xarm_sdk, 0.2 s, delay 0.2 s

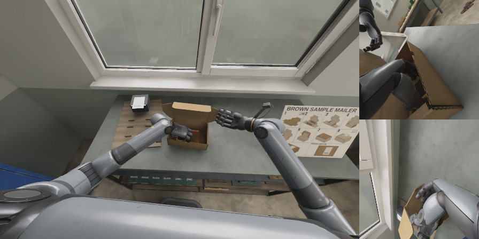R 545 -169 1077, 43 90 3, 36 -14 -92, 44, tips 17 16 124, 26 76 125, 6 77 125, -15 77 121. L 504 27 881, 28 -5 -96, 6 100 -3, 70, tips 17 -3 124, 27 -89 125, 6 -90 125, -16 -90 121. Base. Head 5 52. Camera 123 7 1544, 61 5 -79, 9 -100 0
right.set_servo_cartesian([544.7, -168.6, 1077.5, -88.2, -22.5, -26.2])
right.set_gripper_position(393)
right.move_thumb(17.2, 15.6, 123.7)
right.move_index(26.2, 76.4, 124.9)
right.move_middle(5.6, 76.7, 124.8)
right.move_ring(-15.3, 77.1, 121.3)
left.set_servo_cartesian([503.7, 27.3, 880.9, -178.1, 16.4, 177.2])
left.set_gripper_position(616)
left.move_thumb(17.2, -3.3, 123.8)
left.move_index(27.4, -89.0, 125.2)
left.move_middle(5.6, -89.8, 124.6)
left.move_ring(-16.5, -90.5, 121.4)
base.move(0.0, 0.0, 0.0)
head.move(5.1, 52.0)

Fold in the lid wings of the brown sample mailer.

right.set_servo_cartesian([548.2, -212.2, 1061.9, -98.5, -46.1, -15.9])
right.set_gripper_position(385)
right.move_thumb(16.7, 16.8, 123.7)
right.move_index(25.9, 76.6, 124.9)
right.move_middle(5.6, 76.8, 124.8)
right.move_ring(-14.8, 76.8, 121.2)
left.set_servo_cartesian([502.5, 28.8, 868.7, -180.1, 15.9, 176.5])
left.set_gripper_position(630)
left.move_thumb(17.3, -3.3, 123.8)
left.move_index(27.4, -92.6, 124.3)
left.move_middle(5.6, -89.6, 124.6)
left.move_ring(-16.2, -90.7, 121.4)
